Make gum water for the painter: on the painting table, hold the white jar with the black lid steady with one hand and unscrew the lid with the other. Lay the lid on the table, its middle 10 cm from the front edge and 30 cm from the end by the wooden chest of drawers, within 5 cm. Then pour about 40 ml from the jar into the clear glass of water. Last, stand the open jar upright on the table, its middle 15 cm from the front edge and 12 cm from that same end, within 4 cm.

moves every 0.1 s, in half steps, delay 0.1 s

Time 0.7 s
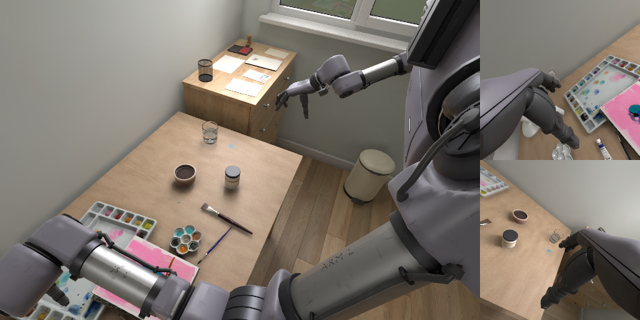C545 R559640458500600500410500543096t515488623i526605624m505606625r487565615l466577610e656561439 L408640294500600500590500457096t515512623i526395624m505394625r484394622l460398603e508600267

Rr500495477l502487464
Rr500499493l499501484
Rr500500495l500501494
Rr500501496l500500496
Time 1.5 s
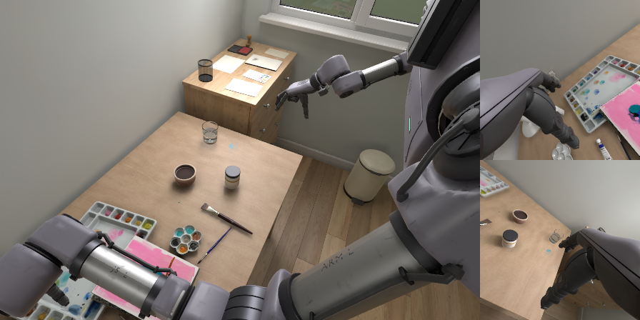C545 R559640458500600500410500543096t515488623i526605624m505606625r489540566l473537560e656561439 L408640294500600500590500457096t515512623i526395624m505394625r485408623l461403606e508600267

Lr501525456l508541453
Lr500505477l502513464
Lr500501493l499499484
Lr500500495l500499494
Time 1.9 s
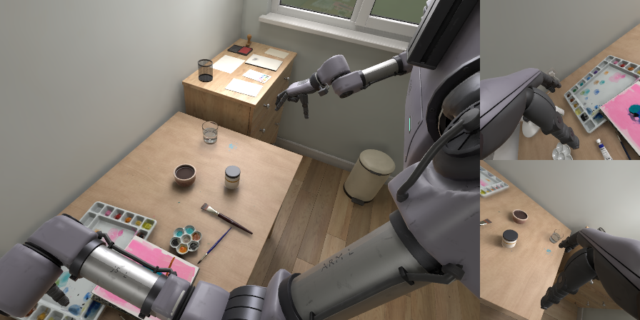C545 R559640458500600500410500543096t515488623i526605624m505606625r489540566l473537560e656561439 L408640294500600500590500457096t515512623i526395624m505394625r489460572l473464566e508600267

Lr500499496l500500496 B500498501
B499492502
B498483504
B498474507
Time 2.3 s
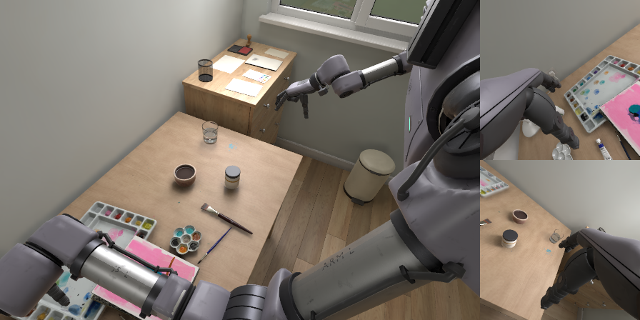C545 R559640459500600500410500543096t515488623i526605624m505606625r489540566l473537560e657561440 L409640294500600500590500457096t515512623i526395624m505394625r489460567l473463560e509600268

B497466510
B497459512
B496453513
B496446515
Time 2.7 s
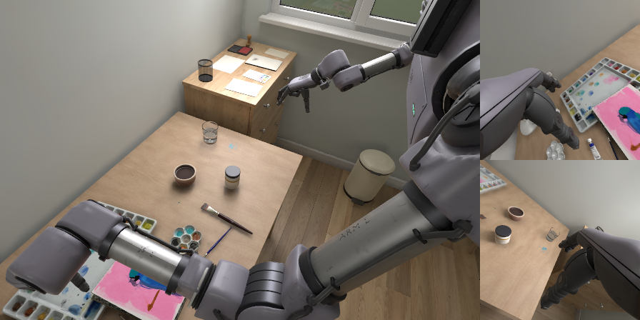C545 R562640470500600500409500541096t515488623i526605624m505606625r489540566l473537560e661561454 L417640301500600500591500459096t515512623i526395624m505394625r489460566l473463560e518600277

B495441517
B495436518
B495433519
B495432519
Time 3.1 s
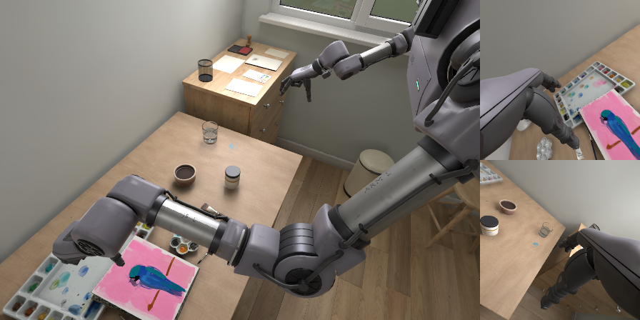C545 R568640490500600500407500536096t515488623i526605624m505606625r489540566l473537560e667561479 L430640314500600500593500464096t515512623i526395624m505394625r489460566l473463560e533600296

B494429521
B494428521
B495429520
B495430519
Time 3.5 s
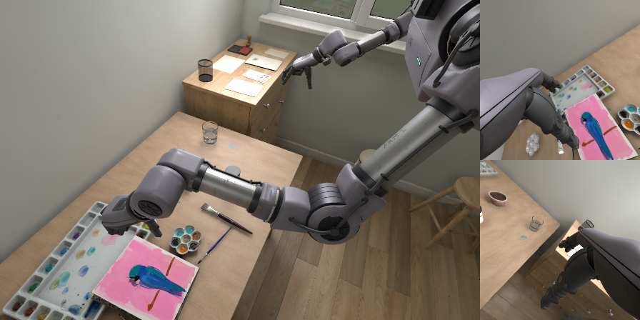C545 R573640515500600500405500530096t515488623i526605624m505606625r489540566l473537560e672561510 L447640332500600500595500469096t515512623i526395624m505394625r489460566l473463560e549600319

B495433519
B495439518
B496443516
B496446515
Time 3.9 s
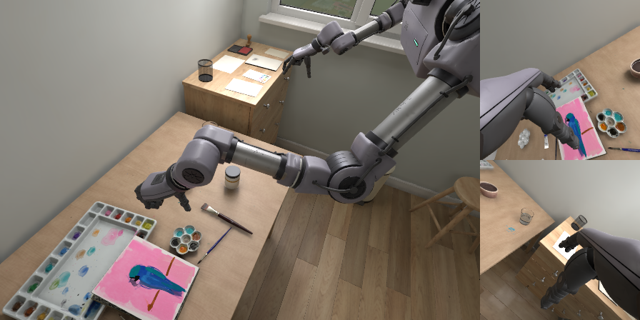C545 R576640539500600500403500525096t515488623i526605624m505606625r489540566l473537560e676561539 L460640349500600500597500475096t515512623i526395624m505394625r489460566l473463560e564600342

B496453513
B496461511
B497468509
B498475507
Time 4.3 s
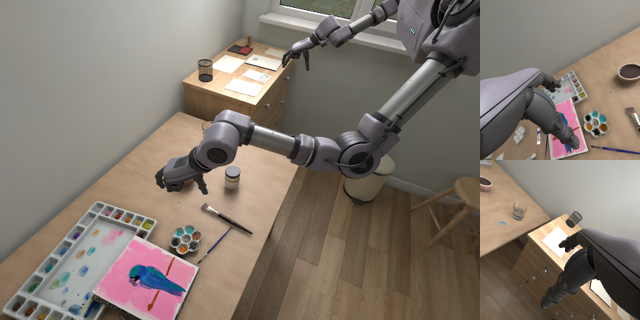C545 R578640557500600500402500521096t515488623i526605624m505606625r489540566l473537560e677561561 L470640361500600500598500479096t515512623i526395624m505394625r489460566l473463560e574600359

B499484505
B499492503
hold
hold
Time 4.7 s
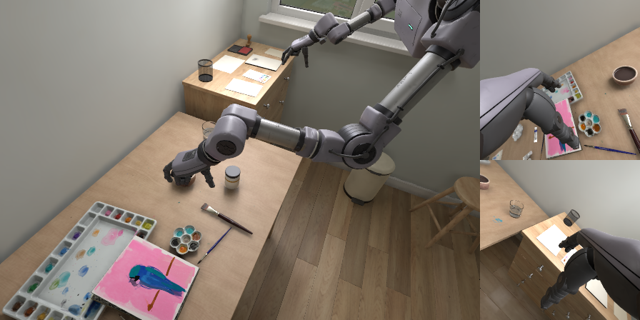C545 R578640563500600500402500519096t515488623i526605624m505606625r489540566l473537560e677561569 L473640367500600500598500480096t515512623i526395624m505394625r489460566l473463560e577600365

hold
hold
hold
B500501501
B502505503
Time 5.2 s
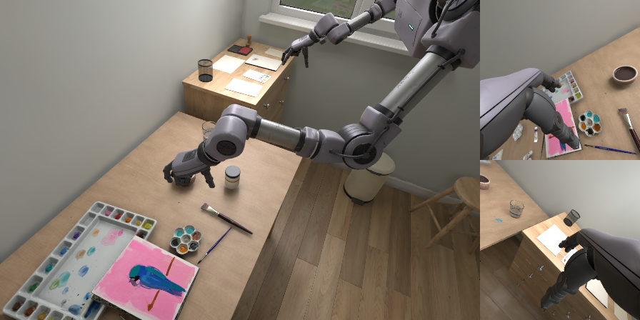C545 R578640563500600500402500519096t515488623i526605624m505606625r489540566l473537560e677561569 L473640366500600500598500480096t515512623i526395624m505394625r489460566l473463560e577600365

B503509505
B503508504
hold
hold
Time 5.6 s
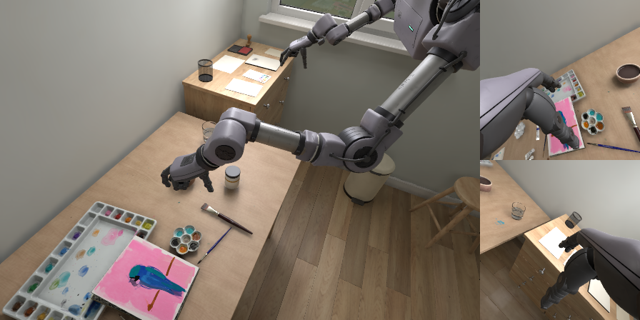C545 R575640559500600500402500518096t515488623i526605624m505606625r489540566l473537560e675561566 L472640361500600500598500481096t515512623i526395624m505394625r489460566l473463560e576600362

hold
hold
hold
hold
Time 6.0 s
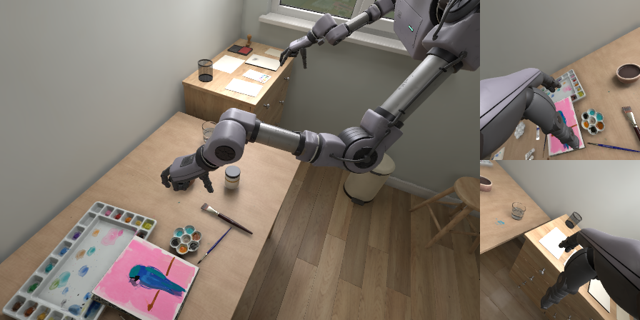C545 R575640560500600500402500518096t515488623i526605624m505606625r489540566l473537560e675561566 L473640362500600500598500481096t515512623i526395624m505394625r489460566l473463560e576600362

R484502477489498500500t500502501i500498501m500498500 L507500517500512500500t500498501i500502501m500502500
R466502449478496500500t500505501i500495501m500495500 L516500532500526500500t500494501i499505501m500506500
R450506423468492502500t500504501 L523498544500536500500t500491501i499509501m500509500
R442508414467490503500t500504501i500495500m500495500 L525498554500540500500i499505500m500505500
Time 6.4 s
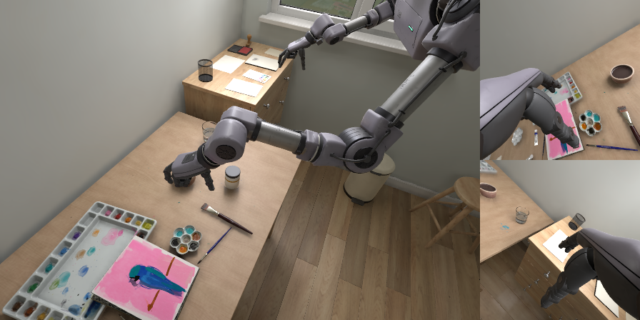C545 R572641554500600492402501517096t515490624i526603625m505604625r489540566l473537560e675571561 L474640365500600500596500472096t515510624i526397625m505396625r489460566l473463560e577601362

R432512405464490502500t500505501i500499500m500499500 L528500562500546500500t500494500i500504500m500505500
R428516402462492503500t500513502i500495501m500495500r500500498l500501498 L531498563502550499500t500496501i500501500m500502500
R424518397462492503500t500502500i500499500m500498500r500500499l500501500 L533498568502552499500t500487501i500506501m500507500r500500498l500499498
R426520401464492502500t500505501i500496500m500496500l500500499 L533498568501552497500t500499500i500502500m500502500r500500499l500499500
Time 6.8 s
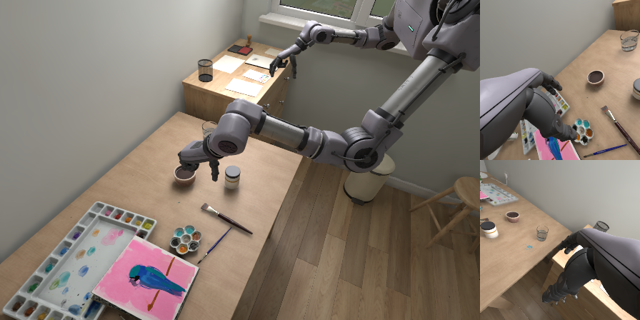C545 R558643533500594466401503510088t515497625i525599626m505600625r489540566l473537559e664597540 L480640378499600500582500442083t515501624i525404626m505403625r489460566l473463560e579602365

R426520403466494501500t500495499i500501499m500501500r500500501l500500501 L531498569501552497500t500495500i500502500m500503500l500500499
R426522401466494501500i500502500 L531498569502554499500t500506499i500499499m500499500r500500501l500500501
R426524401468494502500t500496499m500501500 L533500568500552500500
R427524405468496502500i500501500 L532498567500552500500
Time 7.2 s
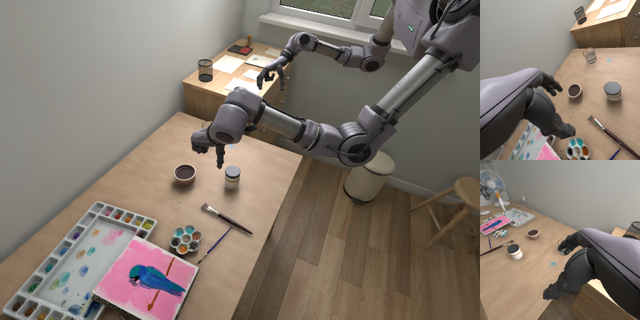C545 R543647510502582443400504503085t515497625i525597625m505598625r489540566l473538559e645611518 L487639393500600500554500416075t515496625i525406626m505406625r489460565l473462559e577603371

R426524403468496502500 L531498569501552497500
R427524400468496502500 L531498569501552497500
R427524400468496502500 L531498569500552500500
R431524403470498502500 L532500567500550500500
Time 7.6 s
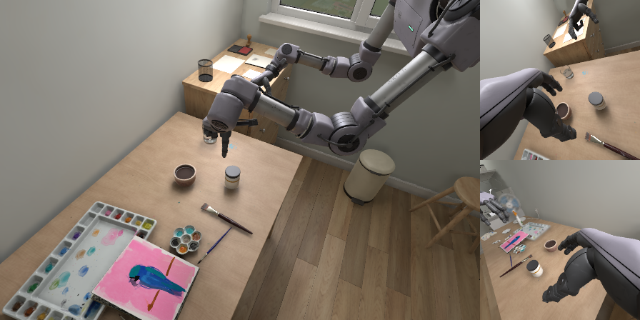C545 R527652488503566425400503498088t515495625i525598625m505599625r489540566l473538559e628613502 L493639408500600500518500402080t515500624i525406625m505406625r489460566l473462559e574602381

R430522401470498502500 L532498565501548497500
R433522402470498502500 L529498559499546498500
R441518412472500501500 L525498554500542500500
R451516425477500501500 L522500547499536498500
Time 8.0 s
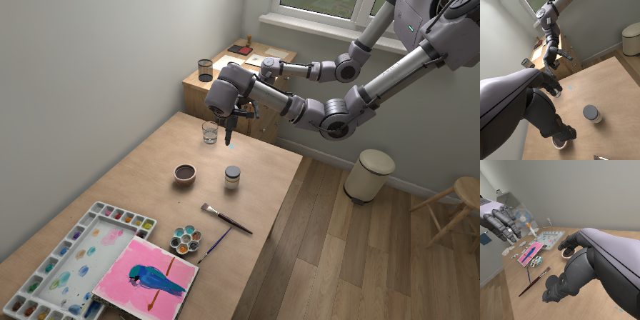C545 R513656465505547412400501495088t515495625i525598625m505599625r489540566l473538560e610609493 L500639421499600500482500402080t515501624i525406625m505406625r489460566l473462559e571600394

R461514438481500501500 L518500538499528498500
R467510453485500500500 L513498531500522500500
R482506473491502499500 L510498519500514500500
hold
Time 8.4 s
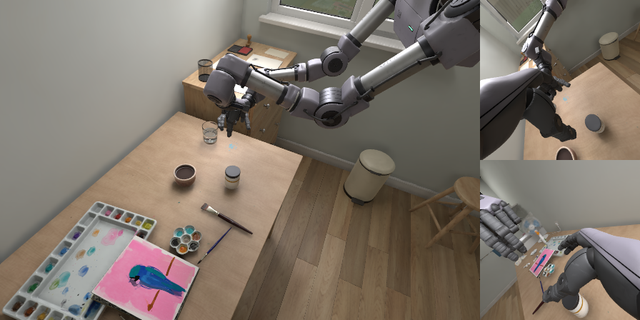C545 R504658450506532405400500494088t515495624i525598625m505599625r489540566l473538560e595602492 L504639430500600500460500408080t515501624i525406625m505406625r489460566l473462559e570598403

R503504501 L502502499
hold
hold
hold
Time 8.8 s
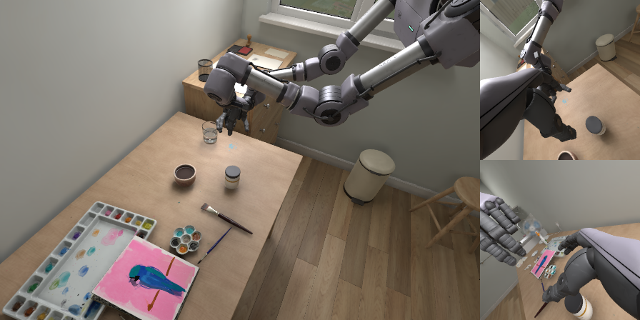C545 R503658449505531405400500495088t515495624i525598625m505599625r489540566l473538560e593602491 L504639431500600500458500409080t515501624i525406625m505406625r489460566l473462559e570597404

R500502500 L500502500
R500510500e498510501 L500510500e499510498
R501522502e498522501 L500522500e499524498
R501534502e498534501 L500534500e499534498
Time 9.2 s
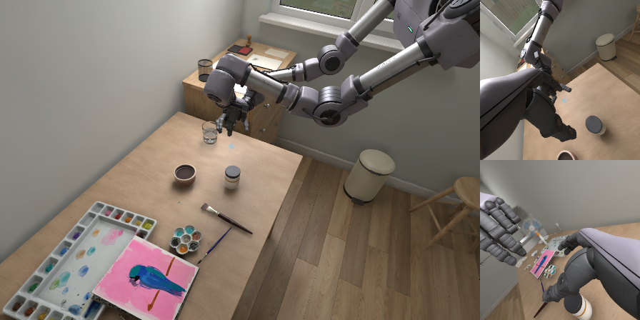C545 R503659449505531405400500495088t515495624i525598625m505599625r489540566l473538560e593602491 L504640431500600500458500409080t515501624i525406625m505406625r489460566l473462559e570598404

R500544500e494536502 L500544500e499540498
R500550500e485532506 L499550498e499542498
R500548500e487534505 L500548500e501542497
R498540501e496536502 L500540500e500540500
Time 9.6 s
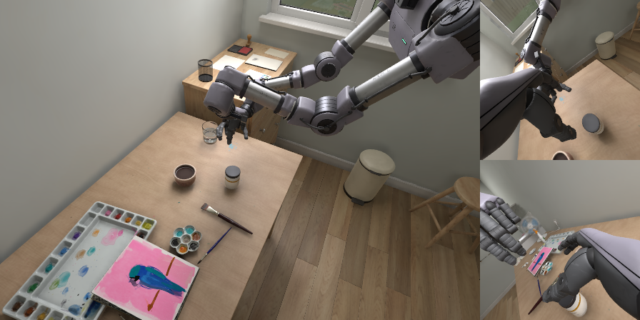C545 R503669449505531405400500495088t515495624i525598625m505598625r489540566l473538560e592609492 L504650431500600500458500409080t515501624i525406625m505406625r489460566l473462559e570606403

R500540500e498540501 L500540500e500542500
R500538500e500540500 L500538500e499540498
R500536500e504542498 L500536500e500540500
R500540500e500542500 L500538500e500540500
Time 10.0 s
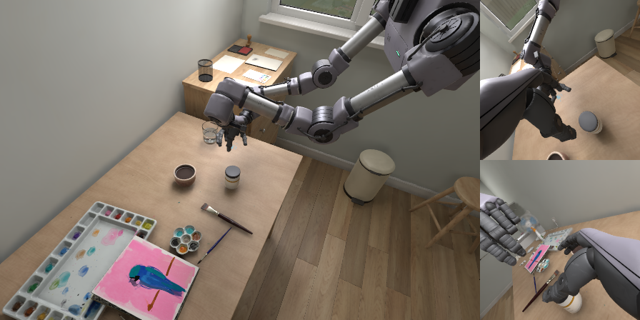C545 R503678450505531405400500495088t515495624i525598625m505599625r489540566l473538560e591617493 L504659431500600500458500409080t515501624i525406625m505406625r489460566l473462559e570614403

R501540497e500542500 L500538500e500540500
R500540500e500540500 L500540500e500540500
R500540500e498540501 L500540500e500540500
R500538500e500540500 L500538500e500540500
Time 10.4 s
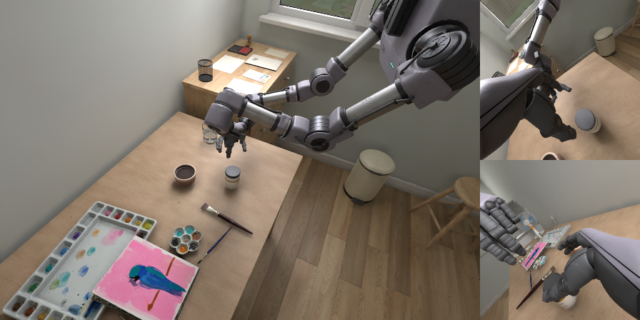C545 R503686449505531405400500495088t515495624i525598625m505599625r489540566l473538560e591626492 L504667431500600500458500409080t515501624i525406625m505406625r489460566l473462559e570623403

R500538500e500540500 L500538500e500540500
R500538500e500540500 L500538500e500540500
R500540500e498540501 L500540500e500540500
R500540500e500540500 L500540500e500540500
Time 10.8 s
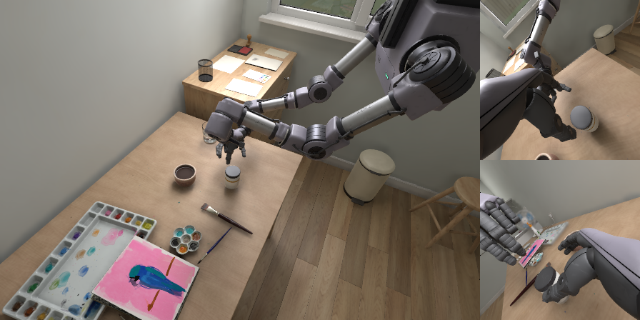C545 R503695449505531405400500495088t515495624i525598625m505599625r489540566l473538560e591634492 L504676431500600500458500409080t515501624i525406625m505406625r489460566l473462559e570631403

R500536500e502540499 L500536500e500540500
R500536500e502542499 L500536500e500540500
R500534500e507546497 L500532500e500540500
R500524500e513544495 L500524500e498536501
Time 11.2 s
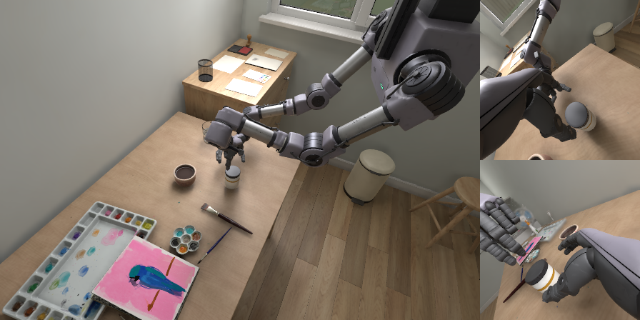C545 R503703449505531405400500495088t515495624i525598625m505599625r489540566l473538560e592643492 L504684431500600500458500409080t515501624i525406625m505406625r489460566l473462559e570640403

R500510500e509524496 L500510500e498518501
Re500504500
hold
hold
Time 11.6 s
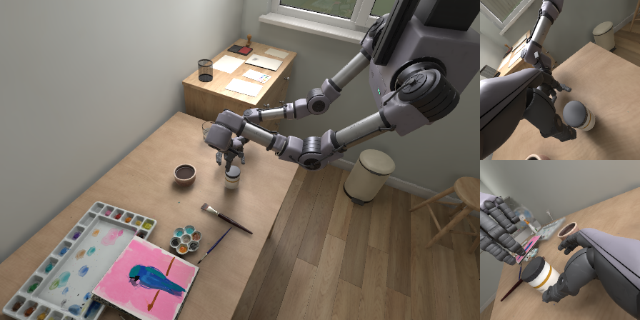C545 R503705449505531405400500495088t515495624i525598625m505599625r489540566l473538560e593648491 L504685431500600500458500409080t515501624i525406625m505406625r489460566l473462559e570644403

hold
R502508484 L501512502502510499500t500499500i500501500m500501500
R502516464500498500500 L501522502502520499500
R502520449 L501530502500528500500
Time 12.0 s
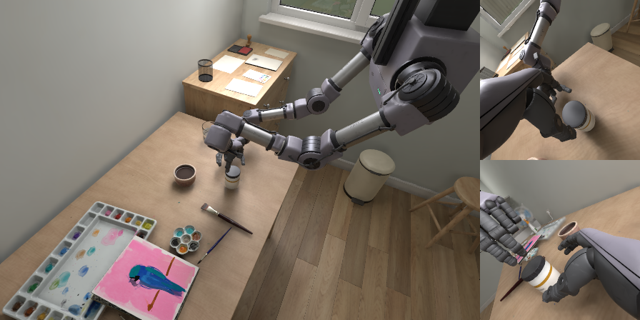C545 R504706447505531405400500495088t515495624i525598625m505599625r489540566l473538560e593648491 L504687431500600500454501411079t515500624i525406625m505406625r489460566l473462559e569644404

R502518447 L499534503500532500500
R504514448 L500530504500534500500
R503510451t500501500i500498500m500498500 L501526502500536500500
R503506460t500505500i500495500m500495500 L501520502500536500500
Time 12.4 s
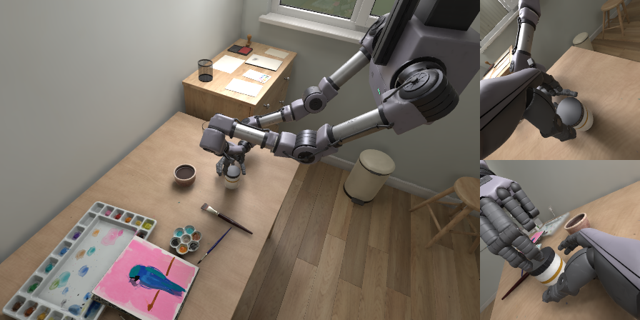C545 R504709436506531405400500494088t515495625i525598625m505598625r489540566l473538560e588644488 L504694432500600501434501425078t515500624i525407625m505406625r489460566l473462559e564639406

R499504472t500508500i499492500m500492500 L500514500500536500500
R500502485t500510500i499490500m500490500e491494495 L501512502500536500500
Rt500511500i499489500m500489500e501502497 L500512500500536500500
Rt500511500i499489500m500488500 L500512500498536501500
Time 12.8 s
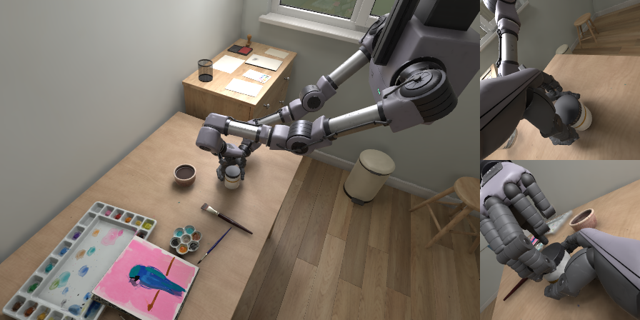C545 R504710431506531405400500494069t515504625i524588625m505589625r489540566l473538560e584641485 L504697432501600501416501445078t515500624i525407625m505406625r489460566l473462559e558633410

Rt500510500i499489500m500488500 L501512502499536503500t500498500i500502500m500502500
Rt500498500i499489500m500496500 L498510501501530502500t500495501i500503501
Rt501515499i500495500m500494499r500500499l500500499 L500508500500522500500t500491501i500505501m500504500r500500498l500500498
Rt502534494i499489498m500488496r500500497l500500497 L500502500500512500500t500499500i500501500m500501500r500499500l500501500
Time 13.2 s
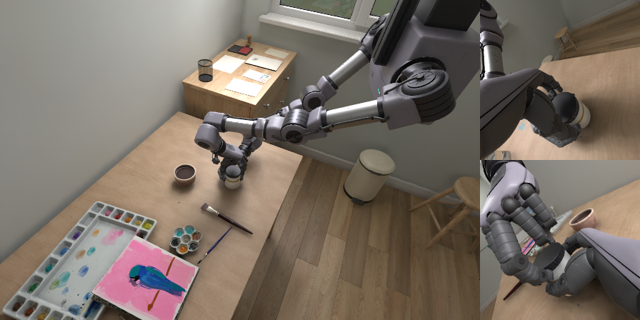C545 R505710431506531405400500494058t515507625i523578626m505581626r489540566l473538559e585642485 L504700432500600501406500467074t515497625i525409626m505408625r489460566l473462559e553625414

Rt504548487i499484497m500482495 Lt500502500r500500501
Rt504544487i499481496m500481494r500500497 Lr500500501l500500501
Rt504545486i498476495m500476493r500500497l500500498 L500502500t500500499i500501500m500502500
Rl500500498 Lt500495500i500505500m500506500
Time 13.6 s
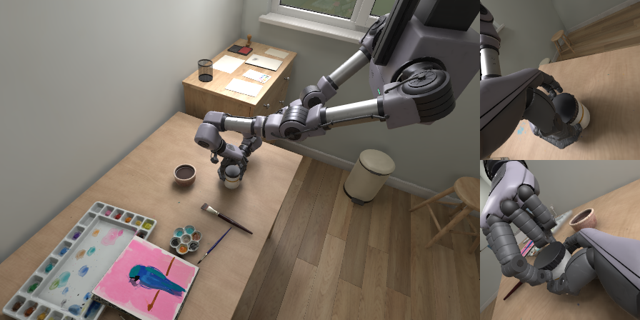C545 R505710431506531405400500494054t515513624i524580626m505582625r489540563l473538557e585642485 L505700432500600501404500470073t515497625i524409625m505409625r489460566l473463559e552623414

Rr500500497l500500498 Lt500491500i499509500m500509500
Rr500500497l500500498 Lt500489500i499511500m500511500
Lt500489500i499511500m500511500
Rr500501497l500501498 Lt500494500i500503500m500503500
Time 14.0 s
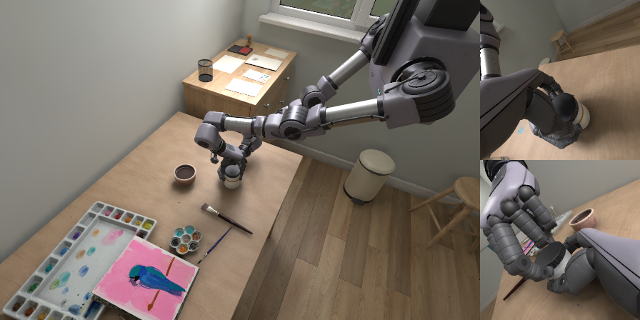C545 R505710431506531405400500494054t515513624i524580626m505582625r489540559l473538554e585642485 L505700432500600501405500470059t515491625i524417625m505417626r489460566l473462559e552622414

Lt501477497i499510499m500510497r500500498l500500498
Lt503460491i499518498m500518495r500500497
Rr500501499l500501498 Lt504456488i498522497m500521494l500500497
Lt504455487i498524496m500523494r500500497
Li498524495m500524493r500500497l500500498
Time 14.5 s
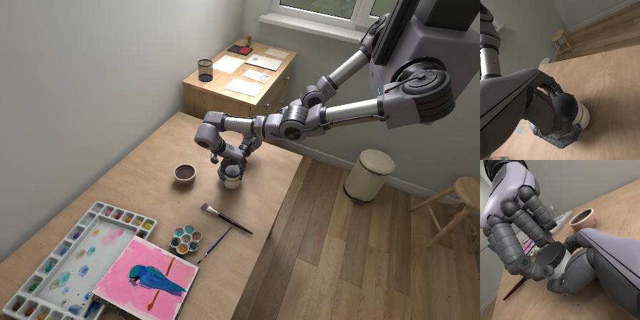C545 R505710431506531405400500494053t515513625i523580625m505582625r488541557l473539552e585642485 L505700432500600501405500470056t515489625i524418626m505418625r489460564l473462557e552622414

Ll500500498
Lr500500497l500500498
hold
L500500500500490500500t504455486r500499497l500499498
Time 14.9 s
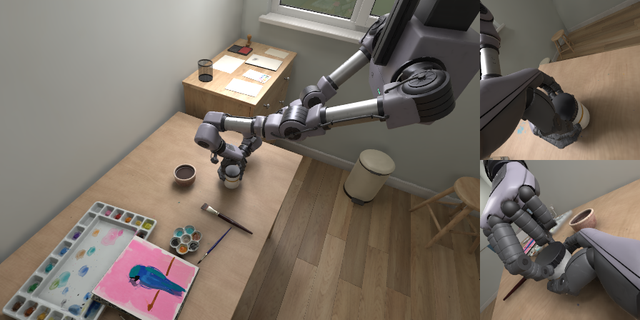C545 R505710431506531405400500494053t515513625i523580625m505582625r488542556l472540551e585642485 L505700432500600501405500470056t515489625i524418625m505418625r489460560l473462555e552622414

L500500500500474500500
L500500500500456500500
L500500500500440500500t508455487r500499498l500499498
L498500501500420500500
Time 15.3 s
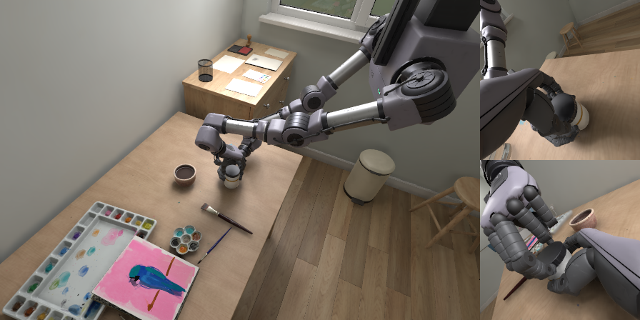C545 R504710431506531405400500493053t514513624i524580625m505582625r488542556l472540551e584642485 L505700432500600500411500454055t509489624i524419625m505418625r488459558l473461553e555629412

Rt507543487m500474492r500501500l500501500 L498500501500402500500t516455487r500499499
L497500499500392500500t518455487r500499499l500499499
R501504497 L497502499500388500500
L499502498500388500500
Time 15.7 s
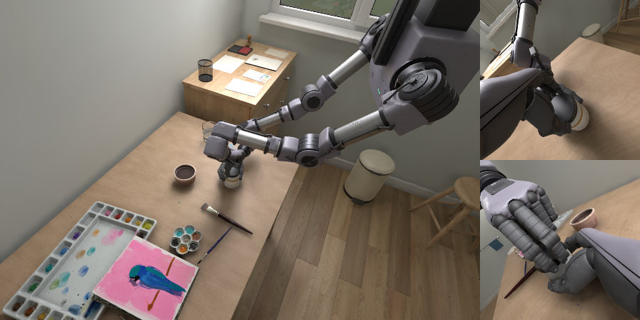C545 R505710431507531405400501492053t514513624i524581626m505582626r488543556l472540551e584641485 L505700432500600500457500410056t514489625i524419625m505418625r488458556l472460551e569644404

L499502498501398502500t504465492i498518498m500517496
L500502500501412502500t500487499i499506500m500506499
L502502499500432500500t498500500i500499500m500499500
L502502499500460500500t498501500
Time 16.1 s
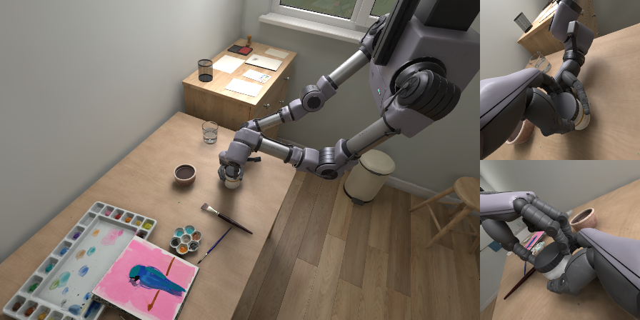C545 R505710431506531405400500493053t515513624i523580625m505582625r488543556l472541551e584641485 L504700432500600500530500404056t518489625i524418625m505419625r488457555l472460551e588654403

L499502498498490501500m500499500
L499502498498518501500t501500500i500500499
L499502498500542500500t501502500i500498500m500498500
L499502498500572500500t500506499i501494500m500494500r500501503l500501503
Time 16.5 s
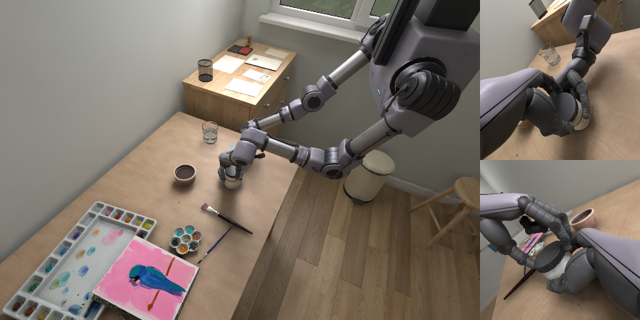C545 R505710431506531405400500494053t515513624i523580625m505582625r488543556l472541551e584641485 L505700432500600500540500408061t516492625i524416625m505416625r488457555l472460551e591655404

L498500501500598500500t500508500i501491501m500490500r500502506l501502505
L496498502500610500500t499504500i501494500m500492500r500503507l501503506
L498498501502614499500i500498500m500497500r500502506l500502505
Rm500476493 L500498500502614499500t499498500i500502500m500502500r500500505l500501504
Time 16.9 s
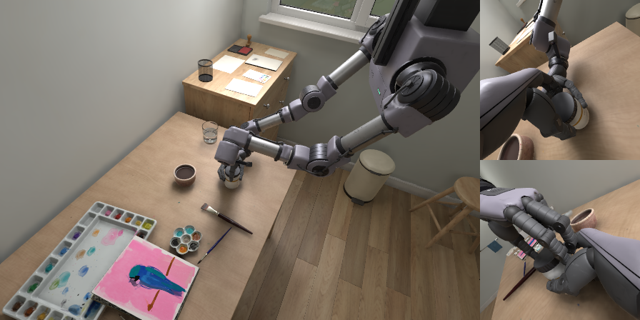C545 R505710431506531405400500494053t516513625i523580625m505581625r488543556l472541551e584642485 L504700432500600500477499403076t516498624i525408626m505407625r489459561l473462555e575648402

L501498502500610500500m500502500r500500504
L501498502500598500500t500495500i500505500m500504500
L501496502499584498500t500493500i499507500m500507500r500500501
L500496500497554499500t500490500i499510500m500510500
